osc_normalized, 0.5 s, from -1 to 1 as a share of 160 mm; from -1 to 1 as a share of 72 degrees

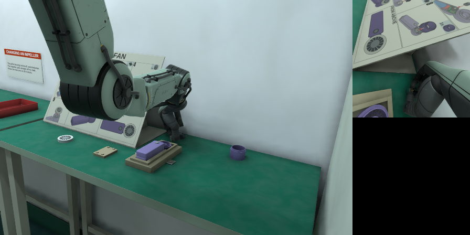R 674 160 9, 20 -17 -96, 64 77 0, 7, tips 22 36 129, 24 72 131, 8 52 90, -13 49 80. Camera -90 -336 368, 80 51 -30, 55 -83 5

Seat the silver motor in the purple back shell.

[-0.002, 0.003, 0.000, 0.000, 0.000, 0.000, 1.00, 0.000, 0.021, -0.009, -0.001, -0.029, -0.015, 0.000, 0.000, -0.020, 0.000, 0.000, -0.010]
